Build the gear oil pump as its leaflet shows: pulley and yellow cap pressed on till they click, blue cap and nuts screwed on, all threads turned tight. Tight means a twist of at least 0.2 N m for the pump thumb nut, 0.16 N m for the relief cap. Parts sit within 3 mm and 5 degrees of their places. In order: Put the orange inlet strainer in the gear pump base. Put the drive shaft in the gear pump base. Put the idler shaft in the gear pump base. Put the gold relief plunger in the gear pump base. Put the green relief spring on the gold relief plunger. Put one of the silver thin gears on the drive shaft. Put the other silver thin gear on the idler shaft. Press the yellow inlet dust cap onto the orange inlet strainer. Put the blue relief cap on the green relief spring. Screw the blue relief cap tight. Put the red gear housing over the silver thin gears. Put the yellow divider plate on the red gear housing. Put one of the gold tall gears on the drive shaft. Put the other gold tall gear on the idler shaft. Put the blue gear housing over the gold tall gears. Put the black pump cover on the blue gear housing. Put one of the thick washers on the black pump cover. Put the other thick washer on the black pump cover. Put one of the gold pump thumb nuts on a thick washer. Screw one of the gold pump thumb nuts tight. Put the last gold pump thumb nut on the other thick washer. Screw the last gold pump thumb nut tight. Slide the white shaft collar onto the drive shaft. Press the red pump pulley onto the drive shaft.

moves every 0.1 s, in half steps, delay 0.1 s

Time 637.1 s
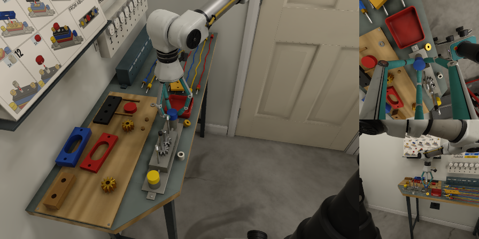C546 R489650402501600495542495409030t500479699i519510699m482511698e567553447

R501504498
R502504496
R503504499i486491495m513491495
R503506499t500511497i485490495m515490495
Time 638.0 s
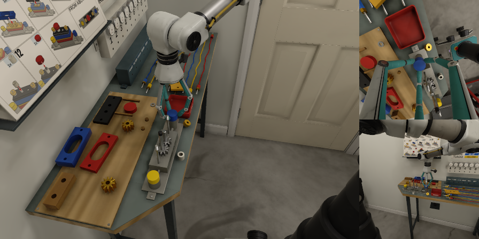C546 R489651402501600495542495409029t500480698i519511699m482511698e566554447

hold
R502502496
R504500497
hold
R502498496
R500498496
R499498497
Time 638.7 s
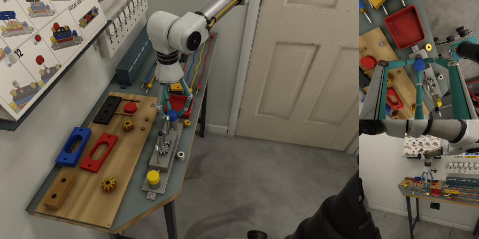C546 R489651402501600495542495410029t500480698i519511699m481511698e567553447

R501496498
R502496501
R500498500
R501500498t500507498i488492496m512491496
R501504498t500509498i486491495m513490495
R501506498t500511497i483490494m515489494
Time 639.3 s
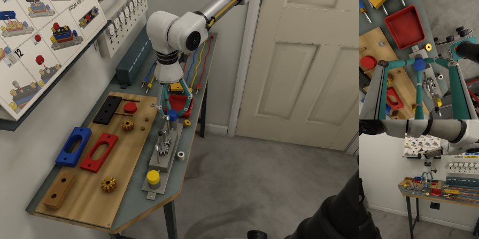C546 R489651402501600495542495410030t500480698i519511699m481511698e567553447

Rt500512497i481489494m517488494
R500504500
R502502501
R504500500i482489494
R503500499
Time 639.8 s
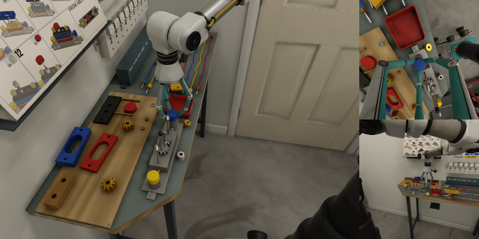C546 R489651402501600495542495410029t500480698i518511699m481511698e567554447

R504498497
hold
R506498497
R505496496
R501496494
